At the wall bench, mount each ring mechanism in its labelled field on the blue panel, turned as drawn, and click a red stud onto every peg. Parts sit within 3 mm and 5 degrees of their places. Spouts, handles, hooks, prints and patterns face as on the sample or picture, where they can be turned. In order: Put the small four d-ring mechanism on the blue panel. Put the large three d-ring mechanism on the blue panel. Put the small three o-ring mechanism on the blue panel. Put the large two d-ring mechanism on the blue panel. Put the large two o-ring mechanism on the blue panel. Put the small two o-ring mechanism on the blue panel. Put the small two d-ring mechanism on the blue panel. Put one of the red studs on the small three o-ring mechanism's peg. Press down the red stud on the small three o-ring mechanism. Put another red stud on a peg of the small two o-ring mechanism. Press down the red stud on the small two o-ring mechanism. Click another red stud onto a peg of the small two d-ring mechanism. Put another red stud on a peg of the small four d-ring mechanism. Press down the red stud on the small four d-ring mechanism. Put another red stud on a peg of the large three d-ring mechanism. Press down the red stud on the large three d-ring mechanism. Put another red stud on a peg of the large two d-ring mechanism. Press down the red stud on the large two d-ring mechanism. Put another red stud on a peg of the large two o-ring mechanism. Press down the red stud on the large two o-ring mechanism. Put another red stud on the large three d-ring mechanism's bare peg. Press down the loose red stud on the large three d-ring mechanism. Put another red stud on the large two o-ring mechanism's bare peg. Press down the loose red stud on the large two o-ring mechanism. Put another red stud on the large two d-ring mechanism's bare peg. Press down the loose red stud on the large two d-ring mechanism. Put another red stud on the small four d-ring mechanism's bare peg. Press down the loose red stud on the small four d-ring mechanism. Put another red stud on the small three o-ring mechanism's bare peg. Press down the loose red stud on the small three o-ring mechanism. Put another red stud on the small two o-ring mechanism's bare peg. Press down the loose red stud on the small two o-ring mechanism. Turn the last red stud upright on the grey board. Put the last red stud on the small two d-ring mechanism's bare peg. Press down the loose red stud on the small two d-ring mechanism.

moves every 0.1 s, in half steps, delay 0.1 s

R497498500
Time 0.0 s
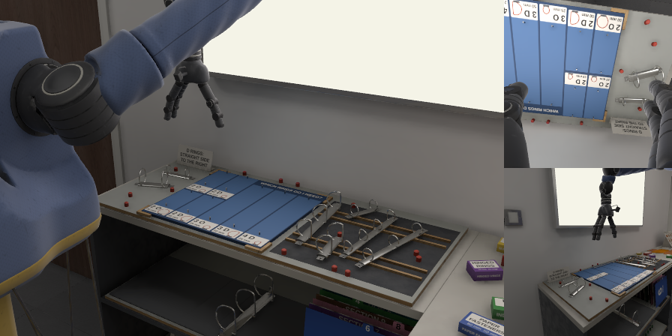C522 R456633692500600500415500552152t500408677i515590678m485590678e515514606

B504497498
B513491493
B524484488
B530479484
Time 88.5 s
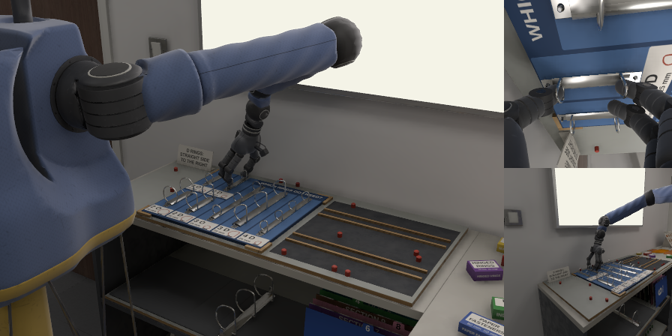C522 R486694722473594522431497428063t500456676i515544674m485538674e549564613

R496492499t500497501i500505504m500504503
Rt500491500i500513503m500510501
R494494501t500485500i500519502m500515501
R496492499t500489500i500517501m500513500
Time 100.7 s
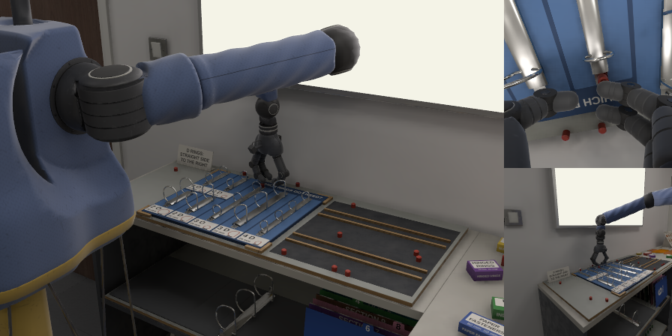C522 R514695713504600505437498578023t500477659i515524665m485521660e548569615

R454466573511496483500i500494495e454484563
R446478583511496483500i500488492e446492570
R448486587513496484500i500489492e442498572
R449496585514494483500e441506570
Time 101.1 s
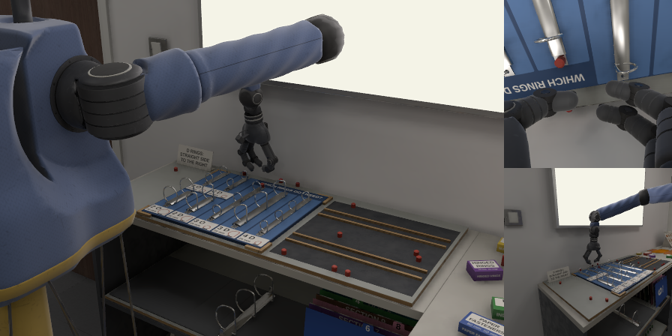C522 R505689728513598512435500576025t500477658i515527664m485521660e538564628

R453506580515494484500e443514564
R460518565513496487500e451518551
R470528547510496490500i500499500
R483528527508498493500
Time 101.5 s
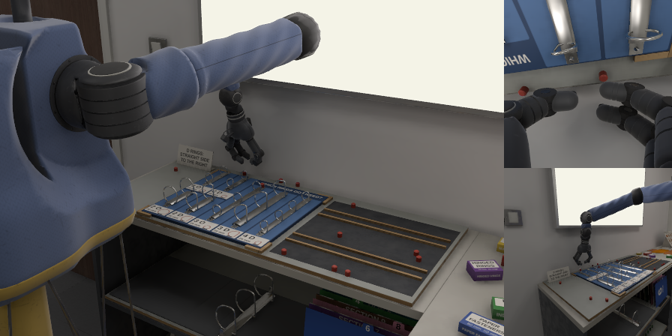C522 R496691745523595521432500574022t500477659i515522660m485521660e526565641

R492526509
R496514502
hold
hold
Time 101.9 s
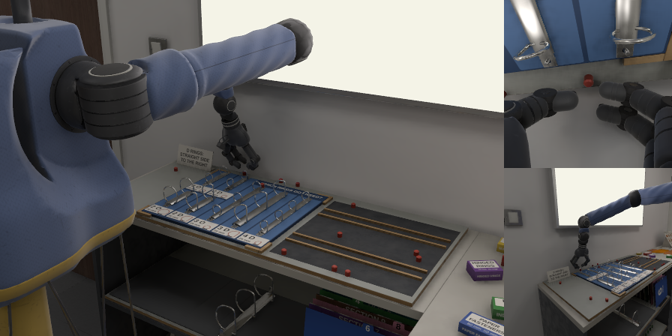C522 R494696749525594524432500573022t500477659i515522660m485521660e523569644

hold
R498506499t500505500i500495500m500495500
R498516499
R497518500i500495500m500495500
R496516499t500503500i500495500m500495500
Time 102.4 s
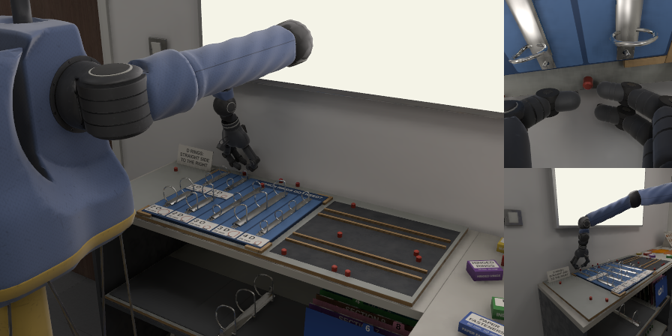C522 R494698749525594524432500573015t500481659i515518660m485518660e523571645

R497512497t500503500i500495500m500495500
R498506499t500503500i500495500m500495500
R498500499t500504500i500495500m500495500
Rt500499500i500499500m500495500
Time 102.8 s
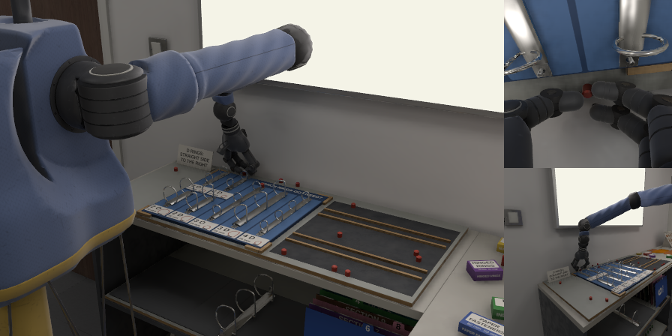C522 R494701749525594524432500573006t500484659i515513660m485512660e523573645

Rt500500499i500498499m500500499
Rt500503497i500496497m500499498
R497498500t500507496i500494496m500497497
Rt500509495i500492495m500495497
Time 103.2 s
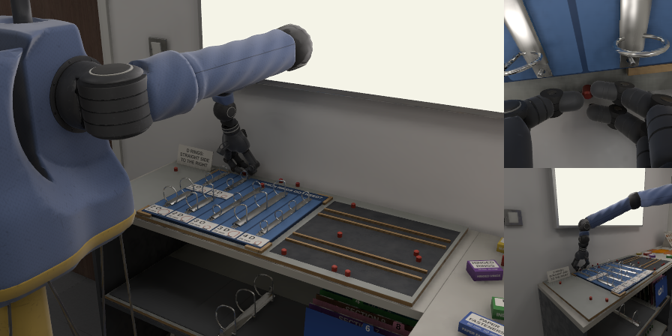C522 R494701749525594524432499573004t500484658i515512661m485509659e523573645

hold
Ri500490495m500497499
R496496499t500508496i500489495
R488484498
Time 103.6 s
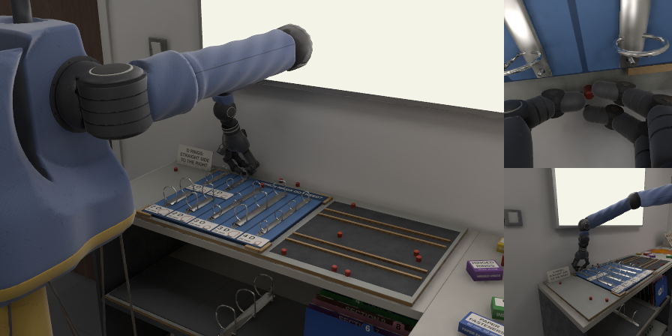C522 R494701749525594524432499573001t500486658i515514661m485505656e523573645

R480470496500504500500i500488494m500499500
R463458495500512500500e479478516
R445454492498516499500
R441462491498516499500i500486492m500499500
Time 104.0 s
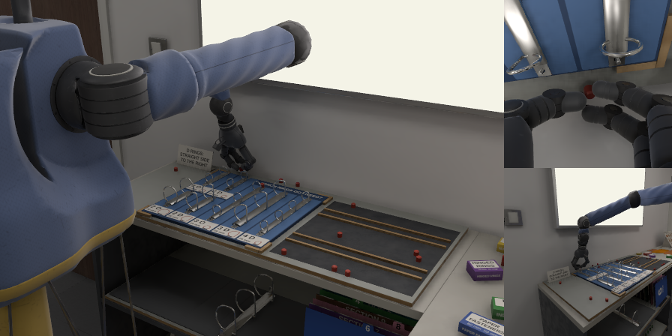C522 R490696749526594523435499576000t500487658i515514662m485503656e521569646

R447476493500514500500
R467496494500508500500
R480512496
hold
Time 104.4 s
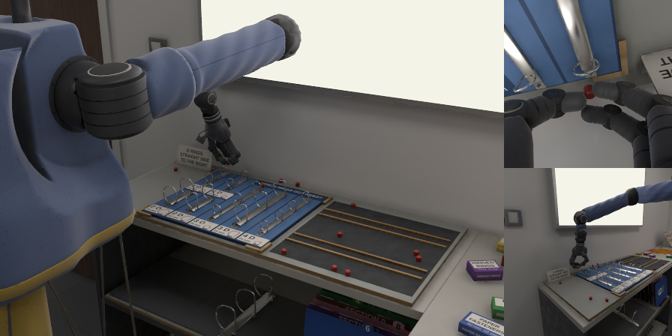C522 R479691747528594521442499582000t500487658i515514662m485503656e516567650

R496502499
hold
hold
hold
R497502500
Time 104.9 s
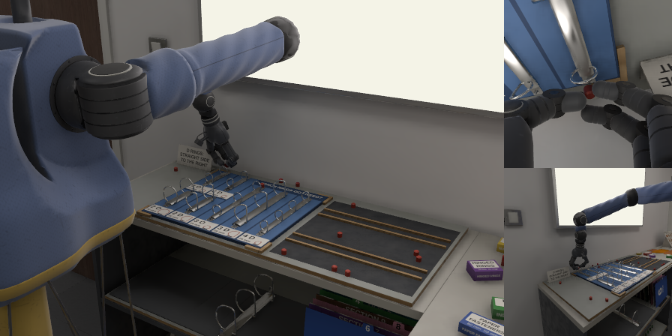C522 R478693747528594521442499582000t500487658i515514662m485503656e515569651

R497508500
R498510499
R498508499
R497508497
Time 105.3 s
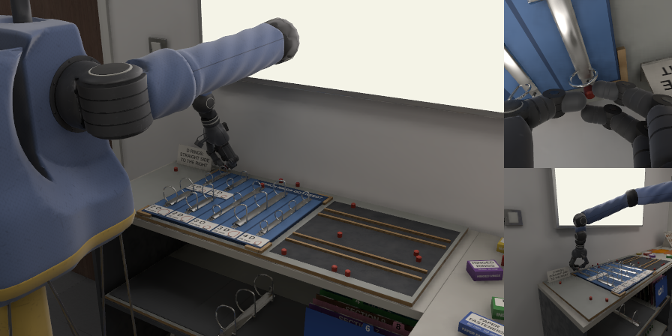C522 R478694747528594521442499582000t500487658i515514662m485503656e515570651

R497508497
R498506499
R500506500t500507496i500491495m500499500
R497508500t500506498i500497500m500498500
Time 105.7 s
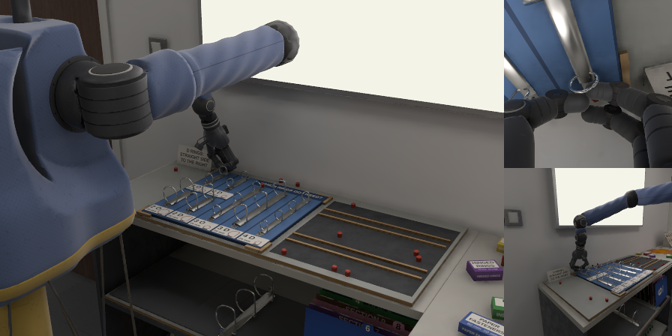C522 R478696746528594521442499582000t500491656i515504657m485503656e515571651

hold
Ri500497500m500497500
Rt500506497i500496498m500496499
hold
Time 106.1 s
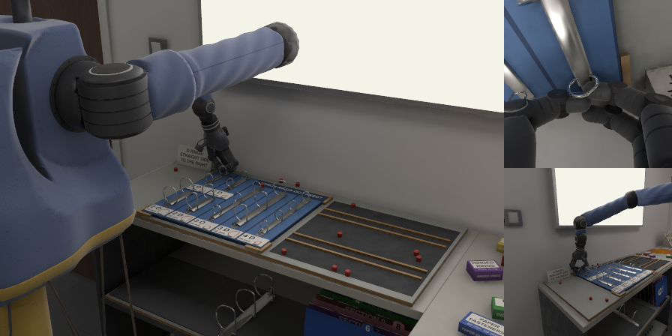C522 R478698747528594521442499582000t500492657i515504658m485504657e515572651

Ri500496498
Rt500502499i500499500m500499500
Rt500499501i500501502m500502502
Rt500498501
